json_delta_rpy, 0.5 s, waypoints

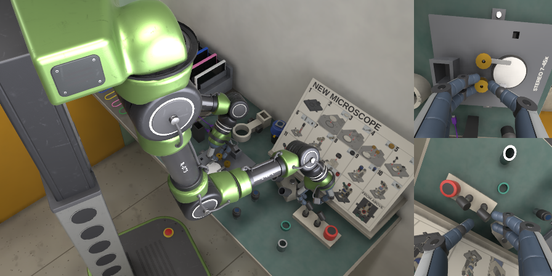R 538 -250 845, 0 0 -100, -79 61 0, 30, tips 0 -24 146, 12 23 147, -12 23 146. L 383 90 767, 1 0 -100, -97 -22 -1, 14, tips 0 16 145, 12 -14 145, -12 -17 146. Base. Camera -59 -692 1991, 28 56 -78, 89 -45 0

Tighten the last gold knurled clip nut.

{"right": {"position": {"x": 0.3, "y": 0.3, "z": -0.2}, "thumb": {"thumb_x": 0.0, "thumb_y": 0.3, "thumb_z": 0.1}, "index": {"index_x": 0.0, "index_y": 0.7, "index_z": 0.0}, "middle": {"middle_x": 0.0, "middle_y": 0.3, "middle_z": 0.1}}, "left": {"position": {"x": 0.9, "y": 2.1, "z": 0.4}, "rotation": {"roll": 0.4, "pitch": 0.3, "yaw": -28.1}, "grip": 0.00, "thumb": {"thumb_x": 0.0, "thumb_y": -16.0, "thumb_z": -7.0}, "index": {"index_x": 0.0, "index_y": 8.6, "index_z": -3.7}, "middle": {"middle_x": 0.0, "middle_y": 12.8, "middle_z": -4.7}}, "base": {"forward": 0.0, "left": 0.1, "turn_left": 0.0}}
